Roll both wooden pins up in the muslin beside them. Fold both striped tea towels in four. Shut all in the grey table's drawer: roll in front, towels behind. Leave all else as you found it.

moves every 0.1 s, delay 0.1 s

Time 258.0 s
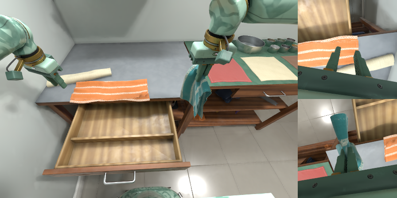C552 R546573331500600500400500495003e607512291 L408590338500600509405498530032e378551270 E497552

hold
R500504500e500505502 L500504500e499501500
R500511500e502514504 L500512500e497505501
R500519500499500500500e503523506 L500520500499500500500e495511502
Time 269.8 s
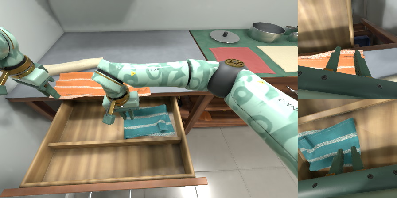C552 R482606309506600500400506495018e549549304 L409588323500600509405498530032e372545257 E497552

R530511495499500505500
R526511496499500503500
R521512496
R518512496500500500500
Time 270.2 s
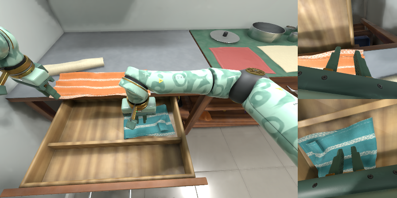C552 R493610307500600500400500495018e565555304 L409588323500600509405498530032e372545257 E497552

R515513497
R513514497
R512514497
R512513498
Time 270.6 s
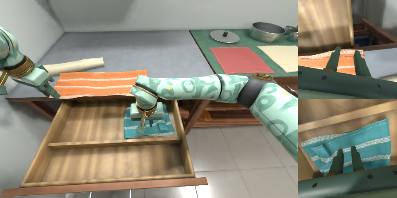C552 R499616306500600500400500495018e571558303 L409588323500600509405498530032e372545257 E497552

R512510498
R512507498
R513503498
R513501499
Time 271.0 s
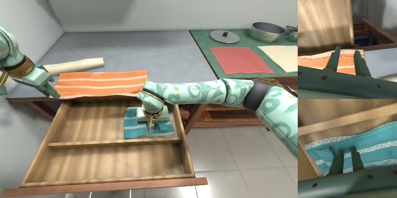C552 R504620305500600500400500495018e576561301 L409588323500600509405498530032e372545257 E497552

R513501499
R513501500e513503496
R513500500
R513500499
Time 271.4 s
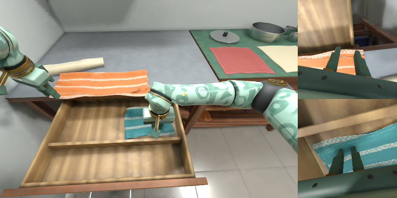C552 R510621305500600500400500495018e582561300 L409588323500600509405498530032e372545257 E497552

R514499499
R515500498
R516500499
R516500498
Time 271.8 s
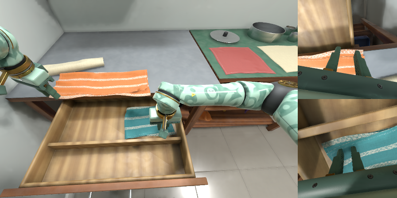C552 R516621305500600500400500495018e587560298 L409588323500600509405498530032e372545257 E497552

R516499499
R514500498
R511500499
R507500499
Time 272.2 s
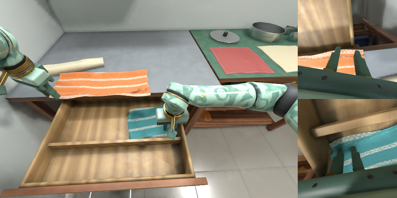C552 R522621305500600500400500495018e593560296 L409588323500600509405498530032e372545257 E497552

R504500499
hold
hold
hold
R500496500
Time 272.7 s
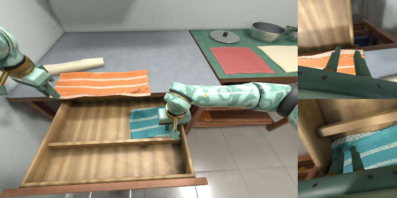C552 R523621304500600500400500494018e595559295 L409588323500600509405498530032e372545257 E497552

R500490500
R499484500
R497481500
R491481501
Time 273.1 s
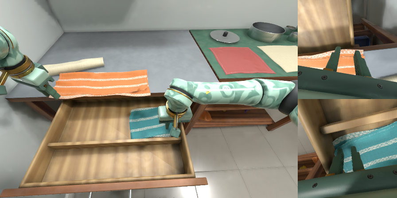C552 R523616304500600500400500495018e595557296 L409588323500600509405498530032e372545257 E497552

R485482503
R478483505e479496510
R475485507
R477488506
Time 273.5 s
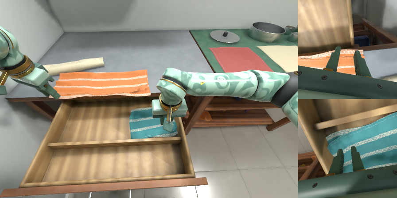C552 R516609306500600500400500495018e590554299 L409588323500600509405497530032e372545257 E497552

R483491504
R491495502
hold
hold
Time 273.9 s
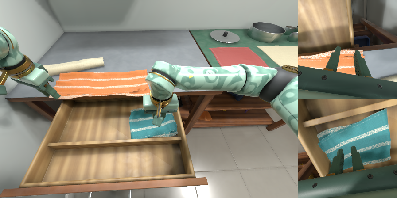C552 R510606308500600500400500495018e582552302 L409588323500600509405497530032e372545257 E497552

hold
R493503499
R485507499
R476513499
R471516500
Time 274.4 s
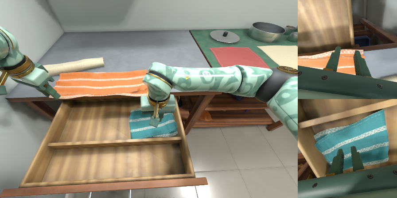C552 R507608308500600500400500495018e579553303 L409588323500600509405497530032e372545257 E497552

R472517500
R477515499
R485513499
R491511499
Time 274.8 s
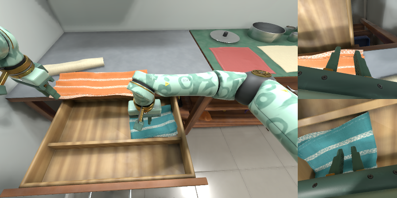C552 R496614308501600500400501495018e568557303 L409588323500600509405497530032e372545257 E497552

R494511500
R495510500e496510497
R496509500
R497507499
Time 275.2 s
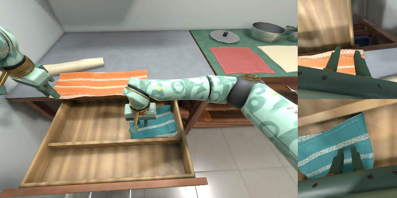C552 R493619308500600500400500495018e565560303 L409588323500600509405497530032e372545257 E497552

R498505500
R499503500
hold
hold
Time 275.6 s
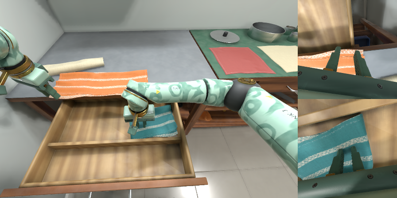C552 R492622308500600500400500495018e564562302 L409588323500600509405497530032e372545257 E497552

R499501501500501500500
R497501502
R495501504500502500500
R493501506500502500500
R492501507500503501500
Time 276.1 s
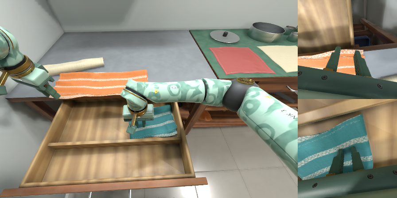C552 R491622309500600500400500496018e563562302 L409588323500600509405497530032e372545257 E497552

R491501507501503501500
R491501507501503500500
R492501507
R494502505500502500500
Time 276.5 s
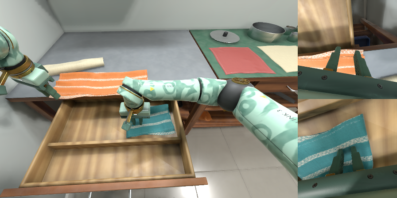C552 R487622312500600500400500500018e559562302 L409588323500600509405497530032e371545257 E497552

R496501503
R498501502
hold
hold
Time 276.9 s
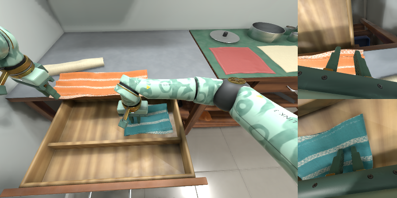C552 R485622313500600500400500502018e557561302 L409588323500600509405497530032e372545257 E497552

hold
R500497500
R500491500
R500484500
R501480499
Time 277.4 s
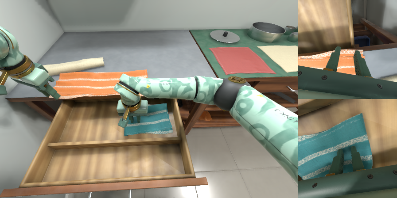C552 R485620313500600500400500502018e557560303 L409588323500600509405498530032e372545257 E497552

R505478499
R510477498e511490503
R519476498
R527476497
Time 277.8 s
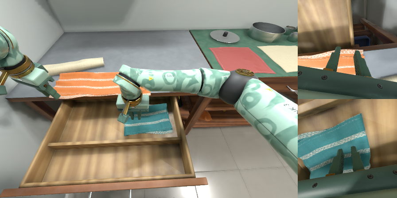C552 R487611313500600500400500502018e560556304 L409588323500600509405498530032e372545257 E497552

R533475497
R537476497
R538478497
R538480497e536490494
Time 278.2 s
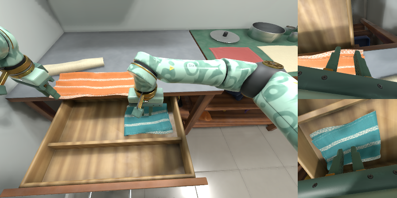C552 R500601312499600500400499502018e573550305 L409588323500600509405498530032e372545257 E497552

R538482497
R540485497500501500500
R544486498500502500500
R548486497499503499500
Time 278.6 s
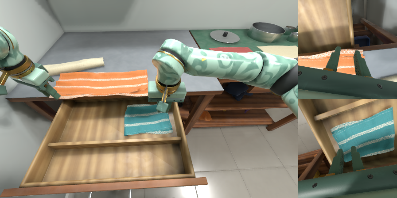C552 R516594311499600501400499503018e588545301 L409588323500600509405498530032e372545257 E497552

R550486498499503499500
R550487498500503499500
R549488498500504500500e540493472
R546489498499504500500e536495471
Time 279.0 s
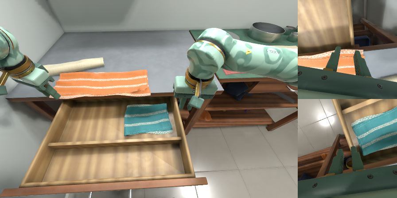C552 R536589311499600501400499507018e606541292 L409588323500600509405498530032e372545257 E497552

R541491498499503499500
R534492498500503499500
R525495499
R516497500
